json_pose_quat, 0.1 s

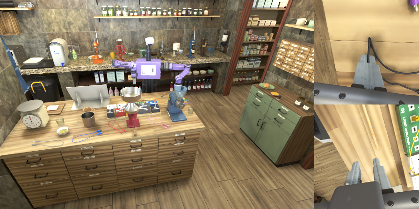R 523 -142 240, 0 4 -100, 100 4 0, 27. L 386 384 36, -7 -1 -100, 7 -100 0, 3. Base. Camera 2428 117 1128, -85 0 -53, 0 100 1
{"right": {"position": [0.523, -0.142, 0.240], "rotation": [0.017, -0.693, -0.721, -0.014], "gripper": 0.027}, "left": {"position": [0.386, 0.384, 0.036], "rotation": [0.003, 0.999, 0.035, -0.037], "gripper": 0.003}, "base": [0.000, 0.000, 0.000]}

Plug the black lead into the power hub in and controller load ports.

{"right": {"position": [0.519, -0.137, 0.238], "rotation": [0.011, -0.697, -0.717, -0.008]}, "left": {"position": [0.379, 0.398, 0.018], "rotation": [0.000, 0.999, 0.040, -0.006], "gripper": 0.000}, "base": [0.000, 0.000, -0.001]}
